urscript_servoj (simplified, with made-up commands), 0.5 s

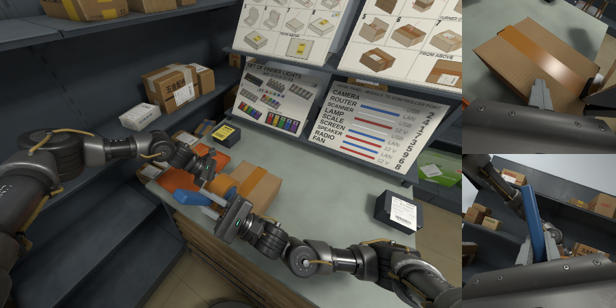R joints 32 26 -85 121 26 6 -6, 376 76 299, 32 85 42, 66 -52 54, 22. L joints 79 25 -106 83 -30 23 56, 545 21 120, -10 -74 -67, -99 14 0, 0. Torso joints 819. Base. Head 0 45. Camera 130 0 698, 71 0 -71, 0 -100 0
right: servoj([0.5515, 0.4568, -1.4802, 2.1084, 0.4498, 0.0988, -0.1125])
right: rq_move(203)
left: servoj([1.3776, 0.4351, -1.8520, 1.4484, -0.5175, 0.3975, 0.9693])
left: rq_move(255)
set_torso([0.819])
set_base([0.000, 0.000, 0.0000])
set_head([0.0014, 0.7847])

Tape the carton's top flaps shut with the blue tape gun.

right: servoj([0.5682, 0.3582, -1.6709, 2.0746, 0.3473, -0.0497, -0.7230])
right: rq_move(255)
left: servoj([1.3744, 0.4285, -1.8577, 1.4427, -0.5238, 0.3892, 0.9729])
set_torso([0.818])
set_base([0.000, 0.000, 0.0001])
